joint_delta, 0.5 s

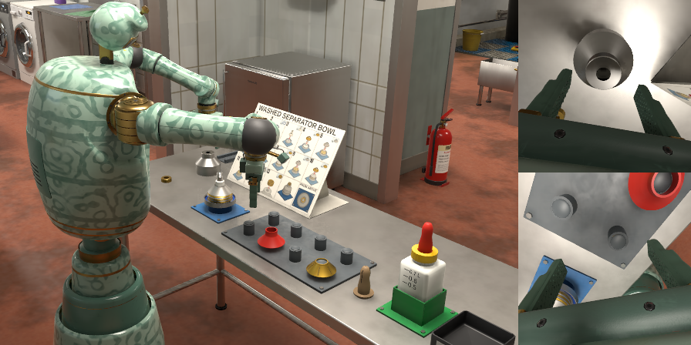R joints 98 52 -107 118 110 -90 -52, 416 -221 117, 0 1 -100, -57 -82 -1, 97. L joints 105 49 -117 96 116 -80 97, 501 291 107, 1 0 -100, 49 -87 0, 75. Torso joints 332. Base. Camera -401 -1679 873, 46 80 -38, 87 -49 1

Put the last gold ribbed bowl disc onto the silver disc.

R475651502424490523268500 L499499500499499501500500 B500500500
